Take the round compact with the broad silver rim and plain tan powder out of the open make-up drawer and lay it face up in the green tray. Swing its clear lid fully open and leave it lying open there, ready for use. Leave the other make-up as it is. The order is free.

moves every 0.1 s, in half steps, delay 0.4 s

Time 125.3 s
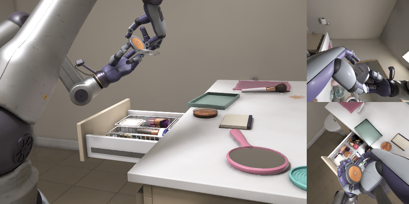C513 R489509496433563539570571506034t516511637i526592638m505532579r489527571 L486510499567435464450497413085t517499637i527399638m505398638r489471580

R531476484500498498500 L471516514r500500501
R541486488498492492500 L465510516
R542502496499486486500 L461498518
R546518503499482480500 L461494518
R550528507497478474500 L461492518
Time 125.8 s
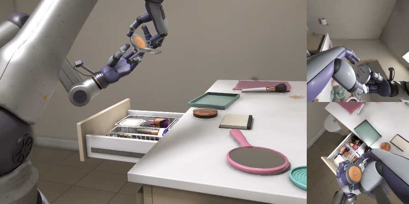C513 R492507495433563539570571506034t516511637i526592638m506532579r489527571 L484512500567435464450497413085t517500637i527398638m506398638r489469587

R549536511497476474500 L461494518
R549536511497476474500 L463494516
R549534511499478474500 L477496511
R547534513500478472500
R547534511498478472500
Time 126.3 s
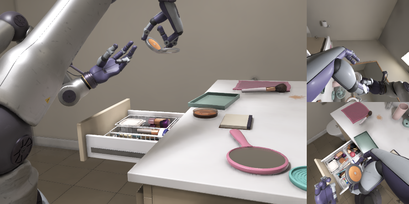C513 R505510494440575528580558517034t516511637i526592638m506532579r489527571 L474511505567435464450497413085t517500637i527398638m505398638r489470588

R549536511497476474500
R550534509499476474500
R549534511500478472500
R548534509500478472500
R548536509497478474500
